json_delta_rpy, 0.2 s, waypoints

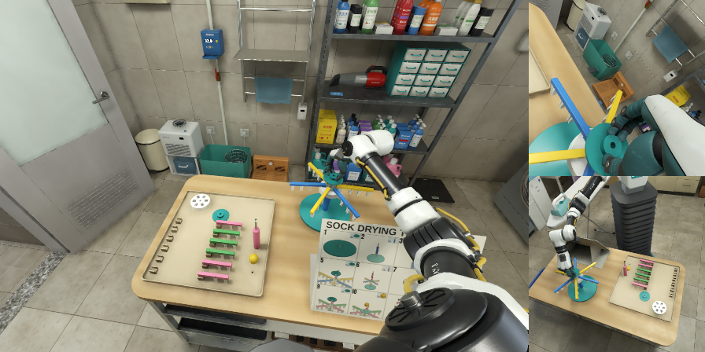R 485 -584 223, 0 3 -100, 99 -14 -1, 22, tips 15 27 124, 24 64 125, 6 64 125, -10 42 56, -22 42 51. Base. Head -30 42. Camera 64 -48 790, 64 -37 -67, -50 -87 0

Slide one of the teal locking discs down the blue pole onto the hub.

{"arm": {"position": {"x": -0.4, "y": 0.6, "z": -11.0}, "grip": 0.07, "thumb": {"thumb_x": 1.7, "thumb_y": 16.3, "thumb_z": -4.5}, "index": {"index_x": -1.4, "index_y": -8.4, "index_z": -2.6}, "middle": {"middle_x": -0.1, "middle_y": -5.9, "middle_z": -2.2}, "ring": {"ring_x": 0.3, "ring_y": -0.1, "ring_z": 0.1}, "little": {"little_x": 0.7, "little_y": -0.9, "little_z": 0.6}}, "base": {"forward": 0.2, "left": 0.0, "turn_left": 0.0}}
